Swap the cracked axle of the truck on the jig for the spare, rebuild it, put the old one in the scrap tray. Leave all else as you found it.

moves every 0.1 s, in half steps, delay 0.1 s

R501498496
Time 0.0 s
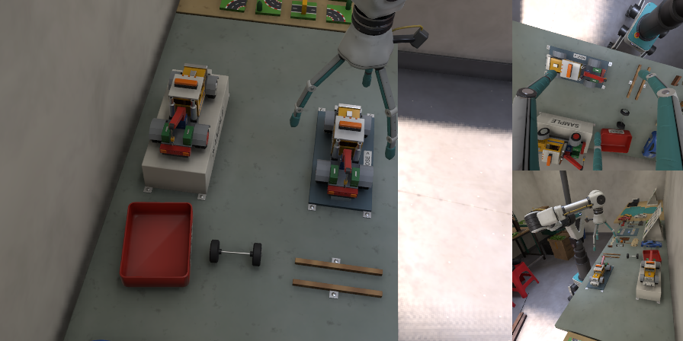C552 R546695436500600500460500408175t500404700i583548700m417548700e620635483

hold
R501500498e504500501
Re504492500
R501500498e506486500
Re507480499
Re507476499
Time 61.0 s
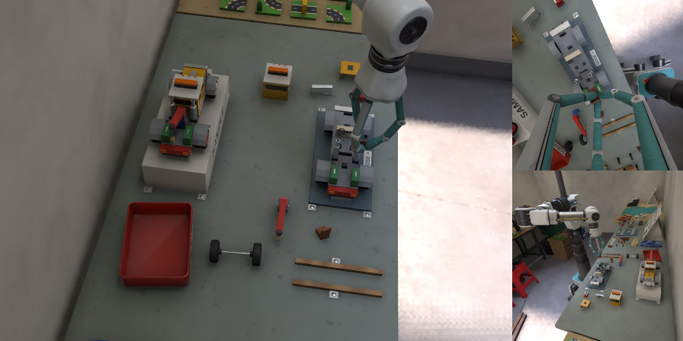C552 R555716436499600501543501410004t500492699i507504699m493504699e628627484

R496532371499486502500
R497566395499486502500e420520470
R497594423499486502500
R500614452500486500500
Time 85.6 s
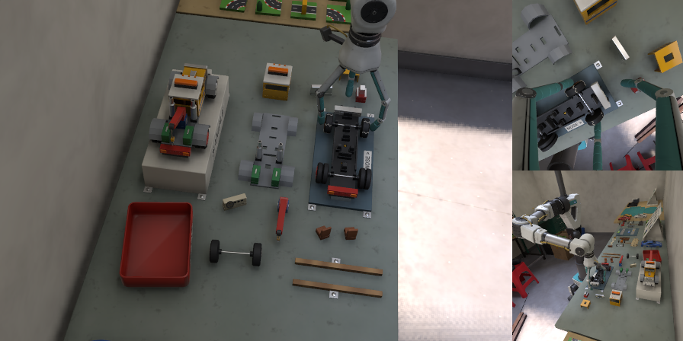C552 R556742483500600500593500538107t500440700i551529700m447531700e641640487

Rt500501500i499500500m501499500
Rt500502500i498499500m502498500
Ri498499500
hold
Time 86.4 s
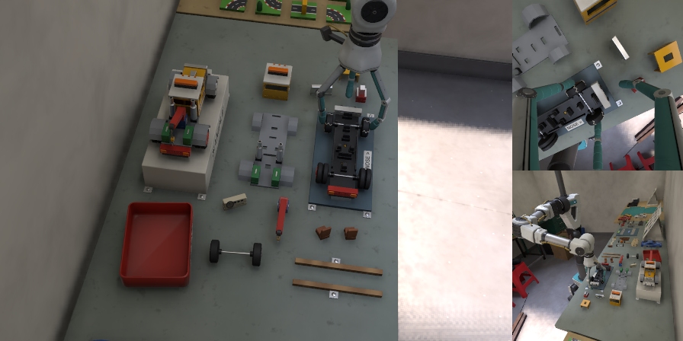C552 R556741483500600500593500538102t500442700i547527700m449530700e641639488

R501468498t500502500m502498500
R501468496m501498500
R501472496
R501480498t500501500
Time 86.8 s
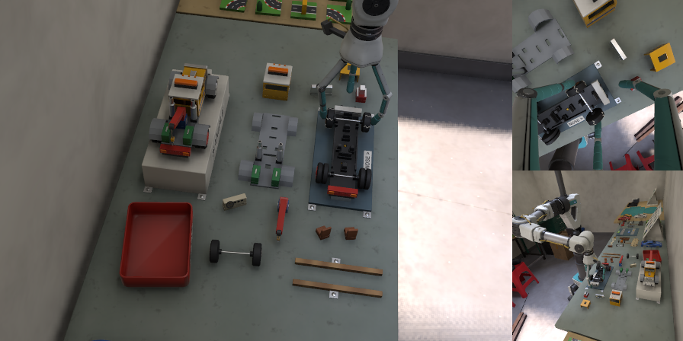C552 R556737483500600500593500538101t500442700i547527700m449530700e642638488

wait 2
Ri501500500
R501496496
hold
R501494496
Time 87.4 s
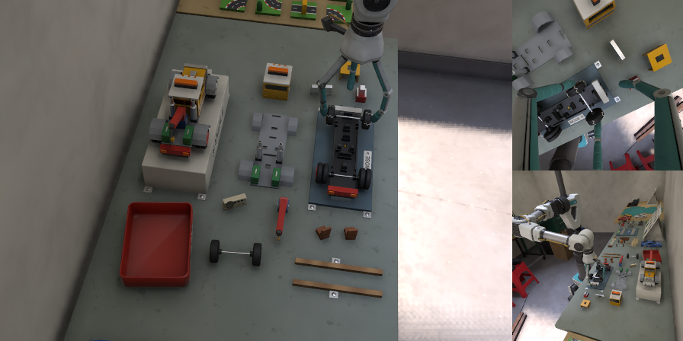C552 R556736483500600500593500537102t500442700i548527700m449530700e642638488

R501484496500496500500
R498466495501490503500
R490438487500480504500
R479412478501470507500e506474500
R458400459501460507500e484466498
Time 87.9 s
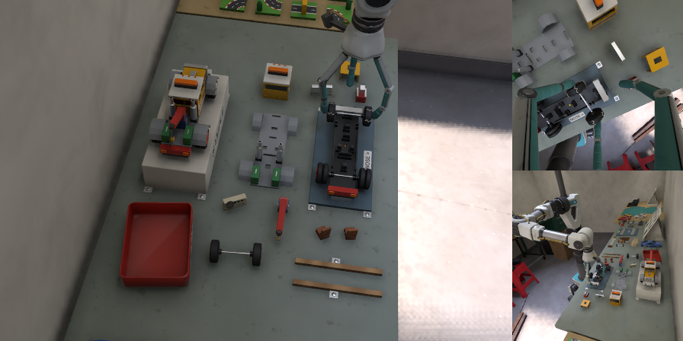C552 R556732483499600500591501541102t500442700i548527700m449530700e643637488

R438400445501454509500
R420414427503452508500
R406430417503452510500
R399448409503450510500
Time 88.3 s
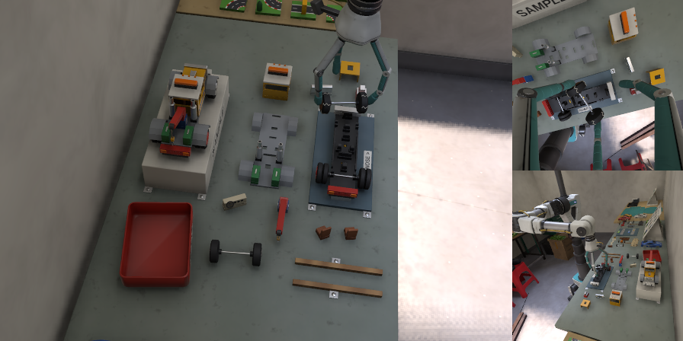C552 R548718476495600500580504560102t500442700i548527700m449530700e639632487

R393462407504450510500
R392476405504450510500
R388484403506452511500e401490467
R388492403506452511500
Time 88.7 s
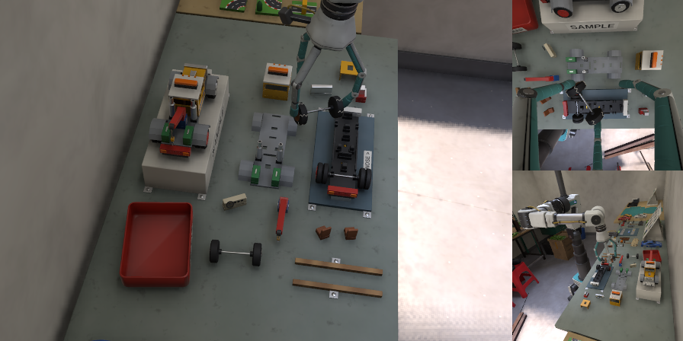C552 R531711463490599500561506579102t500442700i548527700m449530700e624629484

R388494403506450511500
R389498401506450511500
R389498401508450512500
R390498404508452512500
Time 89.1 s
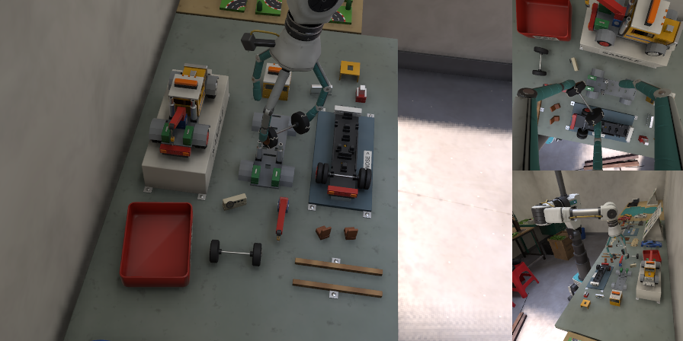C552 R513710448485599500538506592102t500442700i548527700m449529700e608628477

R390496404510452513500
R390498404511452511500
R389500401511452511500
R389502401511452511500
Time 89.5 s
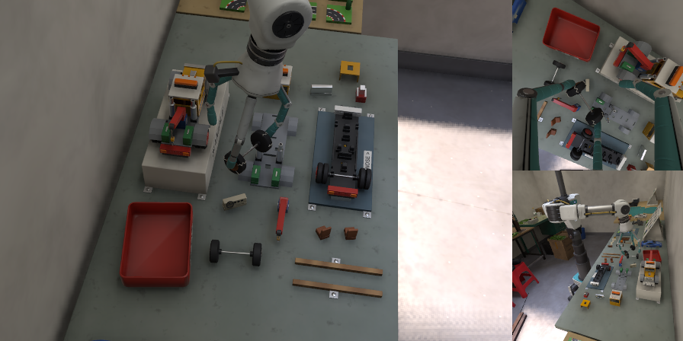C552 R495710434479598500512503599102t500442700i548527700m449529700e593630468

R388506403513452512500m501499500e411514410
R390514404513452512500e417518406
R392522405514452512500
R397536409514452512500
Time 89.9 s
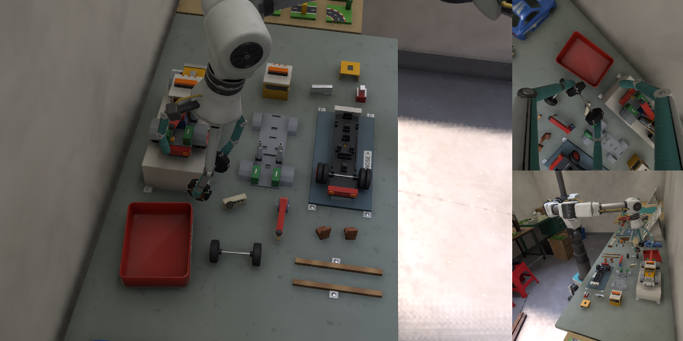C552 R478712419475597500486497599102t500442700i548527700m449530700e578631454

R404548416514454512500
R424562431513460512500
R443566449511466511500
R468560468510474508500
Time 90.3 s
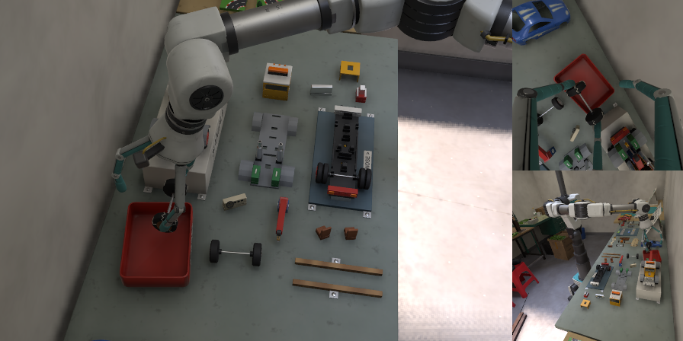C552 R462718406470595499463489592102t500442700i548527700m449529700e567637438

R483546482506482507500
R495526491
R500512496501494503500
hold
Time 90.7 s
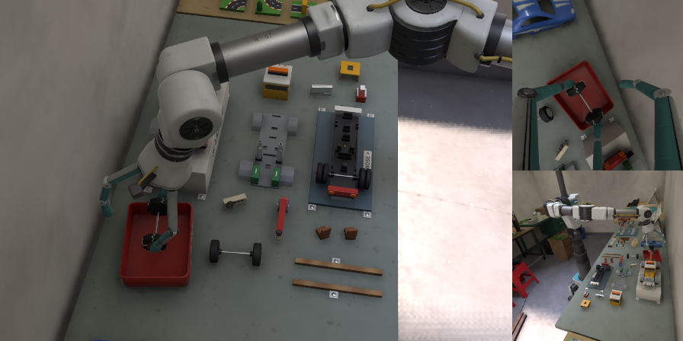C552 R457727403466594499453484587102t500442700i548527700m449529700e565643434

hold
Rm502500500
R503498499
Rm502499500
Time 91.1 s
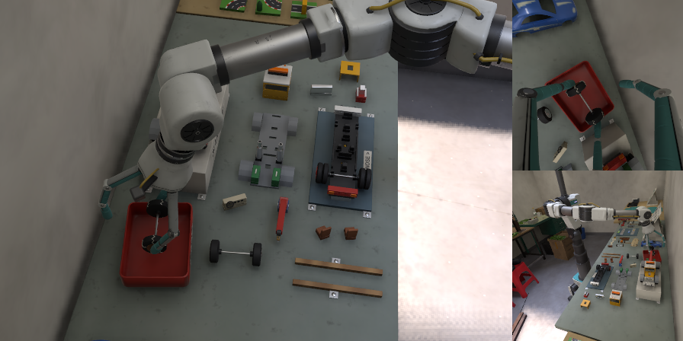C552 R457727403466594499452484586102t500442700i548527700m449530700e565643434

Ri499500500m501498500
hold
R503498499
hold
hold
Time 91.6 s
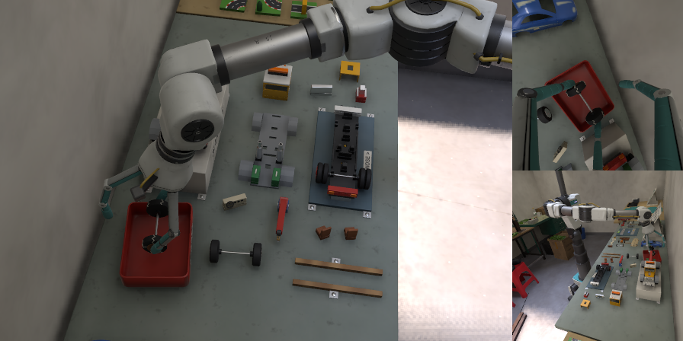C552 R457727403466594499452484586101t500443700i547527700m450530700e565643434

R503508497
R501520496
R500540496
R500554496
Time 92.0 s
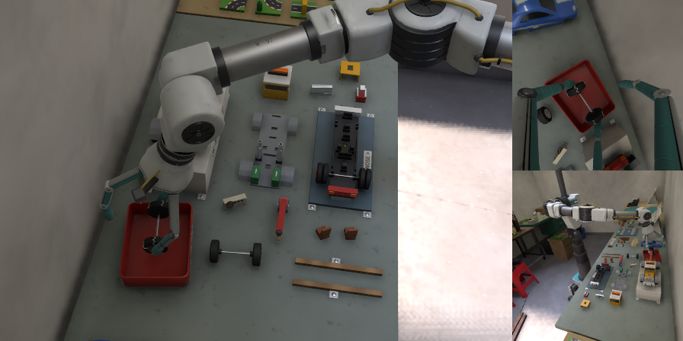C552 R457729403466594499452484586101t500443700i547527700m450530700e565644434

R500558494503500499500
R500552494
R500538496
R501528496500502500500
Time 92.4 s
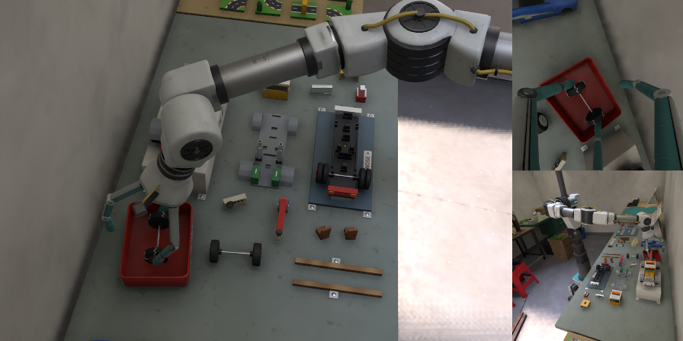C552 R457738402466594500452483586101t500443700i547527700m450530700e564649431

R501516496m500499500
Rt500499500i501500500m499500500
Rt500498500i501501500m499501500
Rt500497500i502501500m498501500
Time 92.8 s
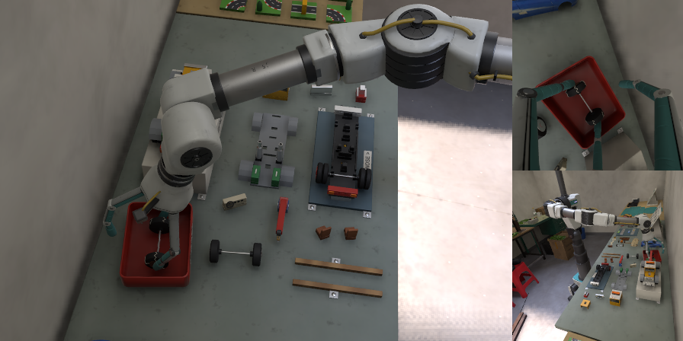C552 R457741402466594500453483586102t500442700i548527700m449530700e564651430

Rt500497500i503502500m497502500
Rt500495500i507504500m495503500
Rt500495500i507504500m496502500
hold
hold
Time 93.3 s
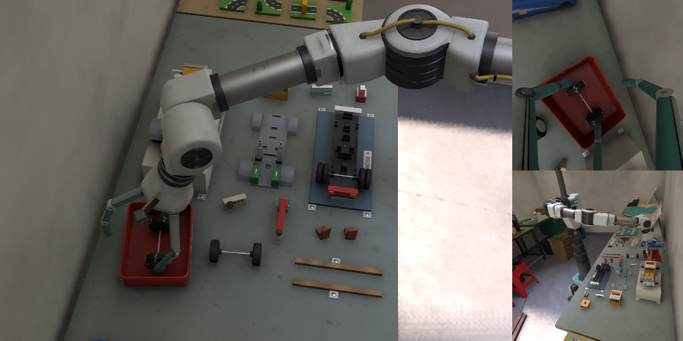C552 R457741402466594500453483586115t500436700i554531700m444533700e564651430

Ri501501500
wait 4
R501496498
hold
hold
hold
R501482496
R501466496
R503442497498504499500
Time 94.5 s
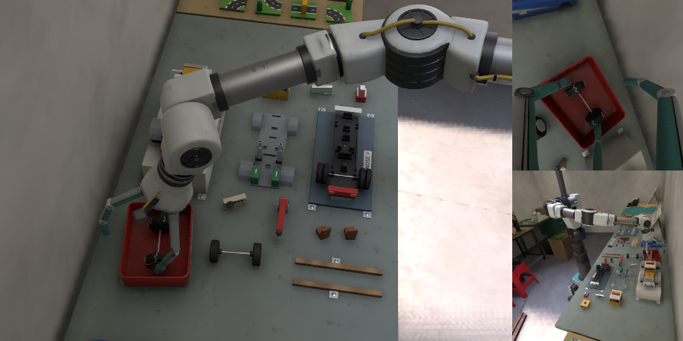C552 R457741402466594500453483586118t500435700i556533700m444533700e564651430

R510428497496510499500
R522436500491524494500
R534454501489536491500
R544474503487546490500
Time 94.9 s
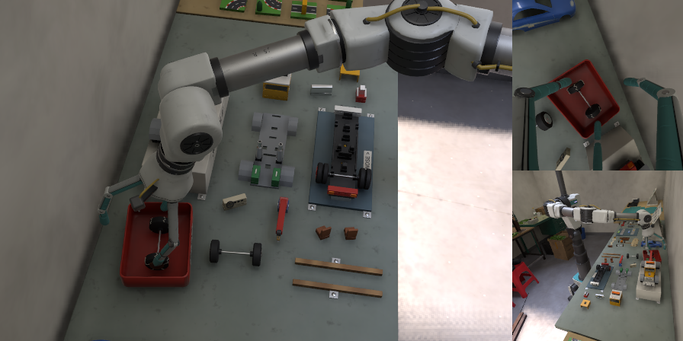C552 R458732402467594499456485589118t500435700i556533700m444533700e564645433

R549486502486550488500
R550490503486550488500
R550492503486552488500
R551494501487552488500
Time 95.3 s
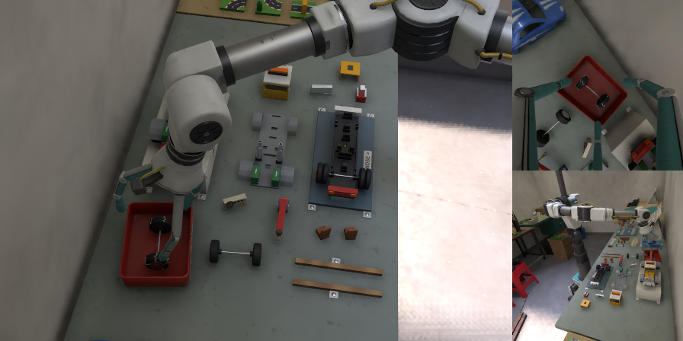C552 R465729403472596500479494598118t500435700i556533700m444533700e566642437

R550496503487552488500
R551496501487552488500
R550496503490552487500
R550496503490554487500
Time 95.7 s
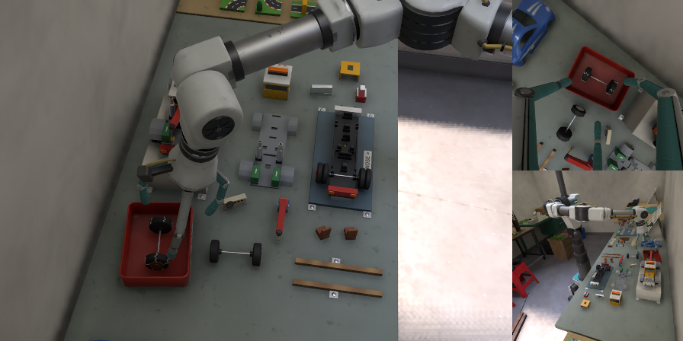C552 R473729404478598500507502600118t500435700i556533700m444533700e569641441

R551498501492554488500
R551498501492554488500
R552500504492552488500
R550500503492552488500e510492517
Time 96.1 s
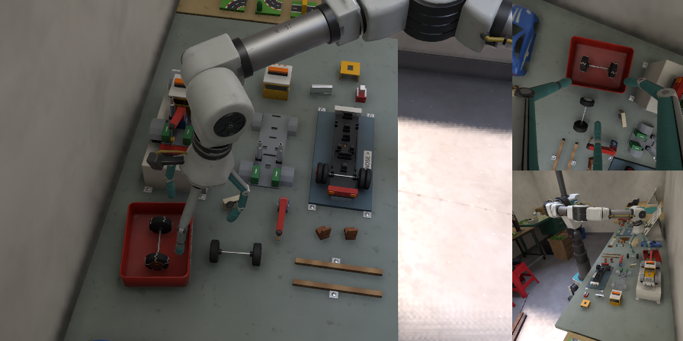C552 R481729404484599500535505594118t500435700i556533700m444533700e571640444

R550502503494554489500
R550504503494554487500
R549508501496554488500
R547512502496554488500
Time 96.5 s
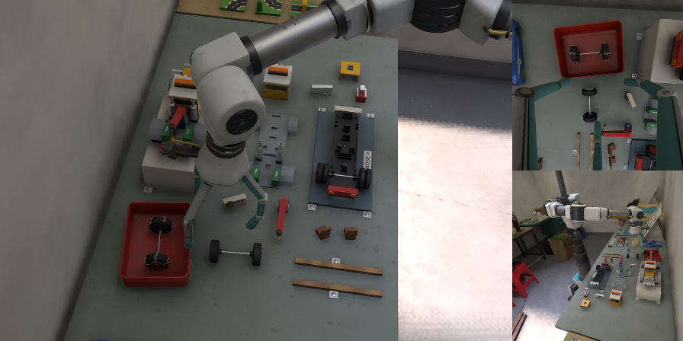C552 R489729405490599500560506580118t500435700i556533700m444533700e573638447

R544518503498554488500
R538524502498550488500
R530528499499546491500
R518526499499538493500
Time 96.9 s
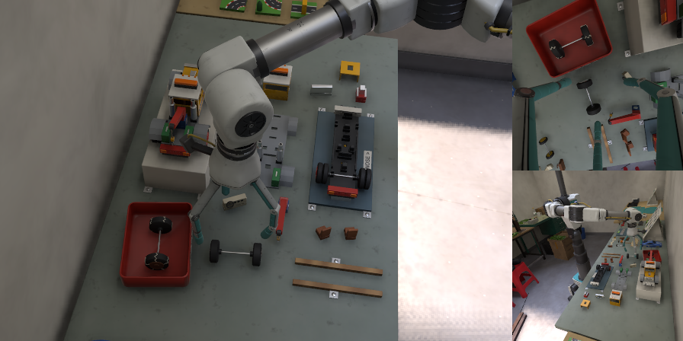C552 R496732406496600500580503559118t500435700i556533700m444533700e574639449

R512520498500528494500
R505512498
hold
hold
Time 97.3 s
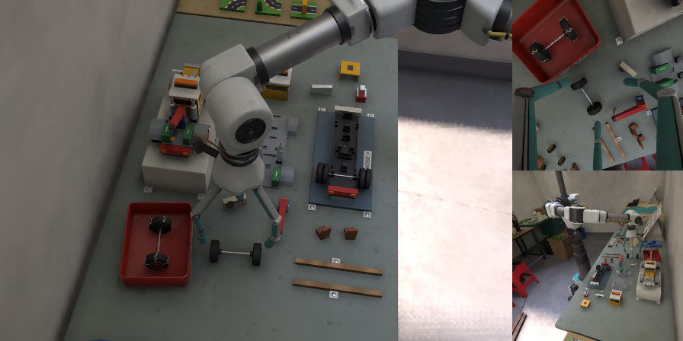C552 R499736406500600500590500544118t500435700i556533700m444533700e574641449

hold
hold
R501508496
R501518496500502500500
R501532496
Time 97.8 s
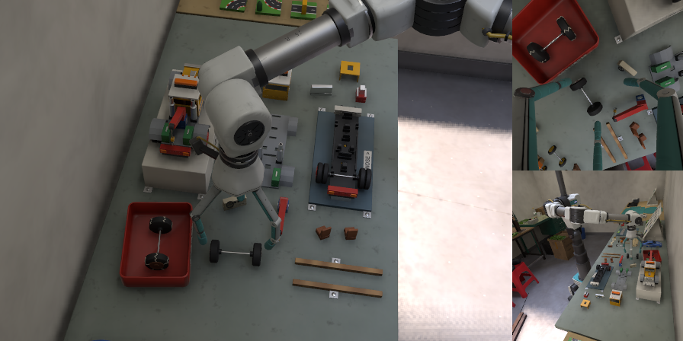C552 R499737406500600500590500544118t500435700i556533700m444533700e574641449

R501540498
R501538498
R503532497
hold
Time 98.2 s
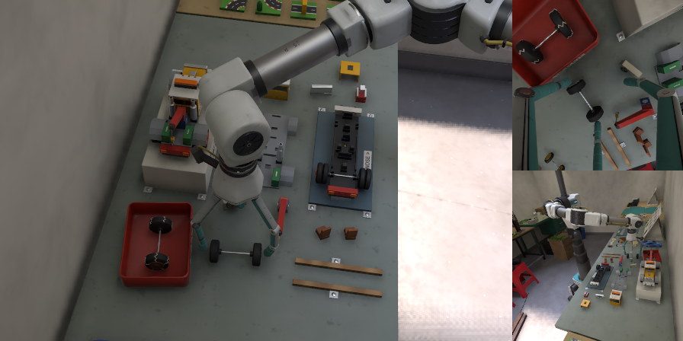C552 R499743406501600500590499543118t500435700i556533700m444533700e573644448

hold
hold
R501500498t500502500i499499500m502499500
Rt500504500i497498500m504498500
Rt500504500
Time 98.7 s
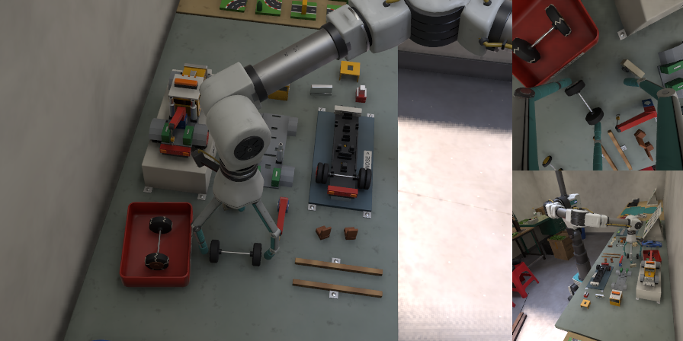C552 R499744406500600500590500543117t500435700i556533700m444533700e573645447

Rt500504500i497498500m504498500
Rt500500499i500500499m500499500
Rt500501500i498499500m502499500
Rt500502500i498499500m502499500
hold
Rm502498500
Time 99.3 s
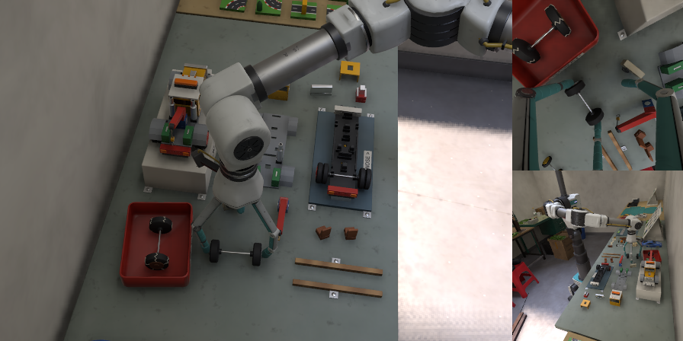C552 R499744406500600500590500543106t500441699i551530700m449530700e573645447

R501496498t500502500i499499500m502498500
R501494498
R501484498i499499500m502498500
R501476496
R501470496
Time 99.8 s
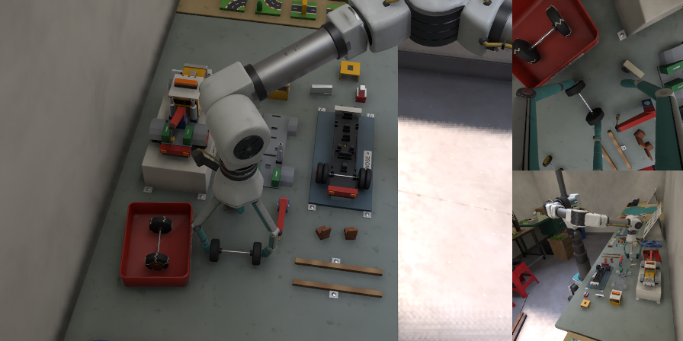C552 R499744406500600500590500543105t500441699i550529700m450530700e573645447

R501470496
R501476498
hold
hold
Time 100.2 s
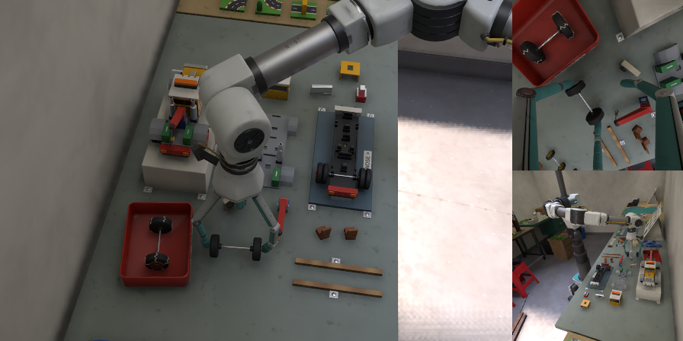C552 R499740406500600500590500543104t500441699i550529700m450530700e573643448

hold
Rt500502500i499499500m502498500
hold
R503496497
R503486497
R504470500
R512444513
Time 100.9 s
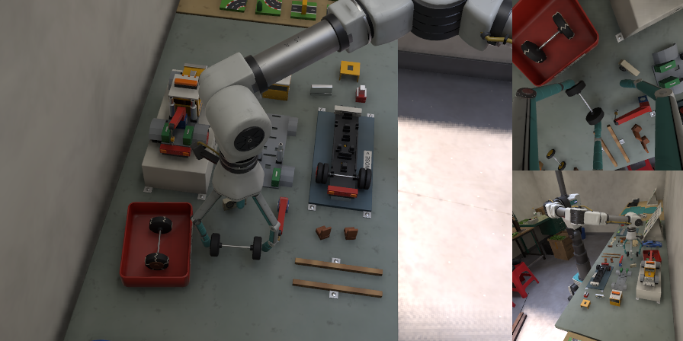C552 R499739406500600500590500543103t500442699i550528700m450529700e574643448

R526428532
R547434560500502500500
R567454585
R581476604500504500500
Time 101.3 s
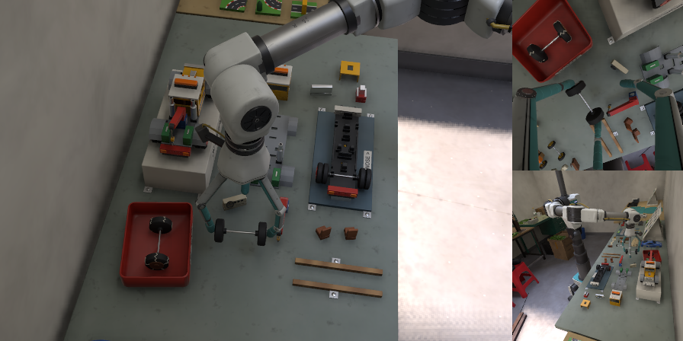C552 R502730410500600500590500543103t500442699i550528700m450529700e577638453

R587488611e596484588
R590494614
R588494613
R590498614499502497500
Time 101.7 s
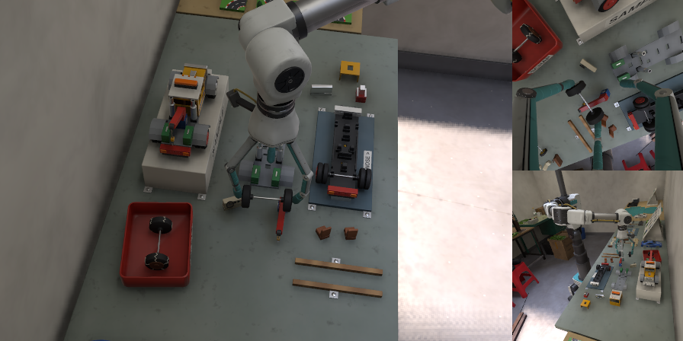C552 R514728427500600500591500541103t500442699i550528700m450529700e591634467

R590498614499504497500
R590498614
R590496614
R590496614501502498500e609498546
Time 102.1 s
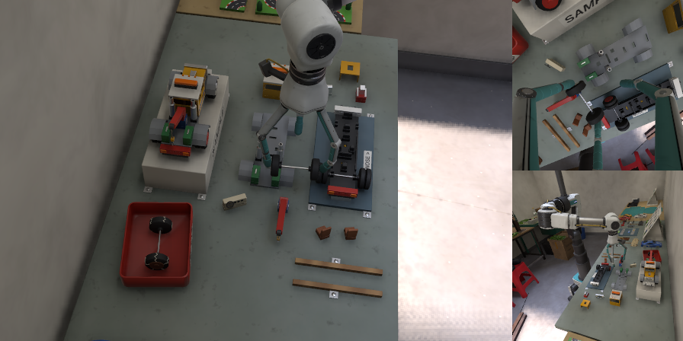C552 R528728445500600500592500540103t500442699i550528700m450529700e608634478

R588496613503504499500e612498539
R588498613e609498533
R588498613
R589508611501502498500
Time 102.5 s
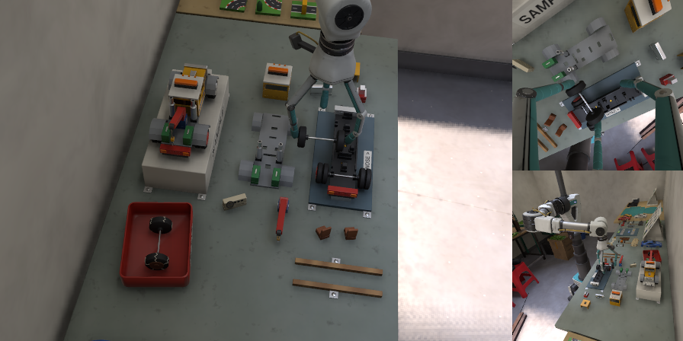C552 R541727463500600500592500538102t500442699i550528700m451529700e625634484

R581520604
R563540579500502500500
R544556552
R524556527
